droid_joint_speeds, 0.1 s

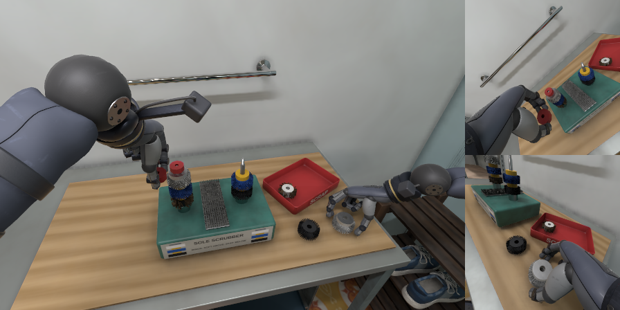R joints 60 66 -80 119 -110 37 -140, 458 -152 28, -17 40 -90, 92 39 0, 65, tips 15 6 124, 24 86 126, 6 86 125, -10 40 66, -22 39 59. L joints 116 73 -91 116 87 -77 34, 492 298 283, 0 0 -100, -98 20 0, 24, tips 14 -26 124, 23 -65 125, 6 -66 124, -10 -43 56, -22 -42 51. Torso joints 627. Base. Camera 131 268 576, 77 -23 -60, -29 -96 0

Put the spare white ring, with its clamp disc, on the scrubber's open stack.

[0.00, 0.00, 0.00, 0.00, 0.00, 0.00, 0.00, 0.32, 0.000, 0.000, 0.000, 0.000, 0.000, 0.000, 0.000, 0.000, 0.000, 0.000, 0.000, 0.000, 0.000, 0.000, 0.000, 0.00, 0.00, 0.00, 0.00, 0.00, 0.00, 0.00, 0.90, 0.000, 0.000, 0.000, 0.000, 0.000, 0.000, 0.000, 0.000, 0.000, 0.000, 0.000, 0.000, 0.000, 0.000, 0.000, 0.000, 0.000, 0.000, 0.00]
